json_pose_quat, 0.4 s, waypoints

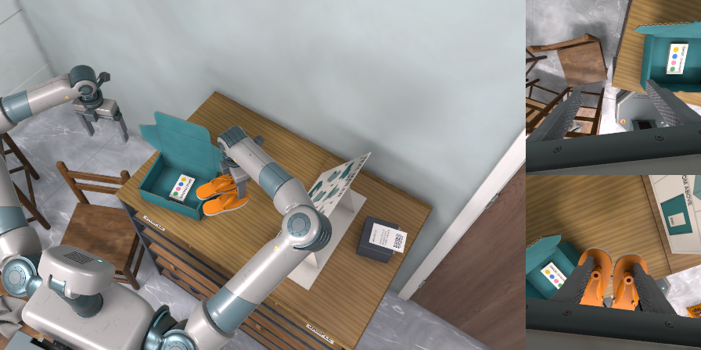R 591 -141 224, 3 2 -100, -68 -73 -4, 66. L 581 326 268, 0 0 -100, 19 -98 0, 110. Base. Camera -100 -523 1544, 49 21 -85, 39 -92 0
{"right": {"position": [0.591, -0.141, 0.224], "rotation": [0.016, -0.930, 0.367, -0.011], "gripper": 0.066}, "left": {"position": [0.581, 0.326, 0.268], "rotation": [0.000, 0.996, 0.093, 0.001], "gripper": 0.110}, "base": [0.000, 0.000, 0.000]}

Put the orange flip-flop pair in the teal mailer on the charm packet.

{"right": {"position": [0.592, 0.015, 0.174], "rotation": [0.019, -0.832, 0.554, -0.011], "gripper": 0.056}, "left": {"position": [0.581, 0.326, 0.267]}}
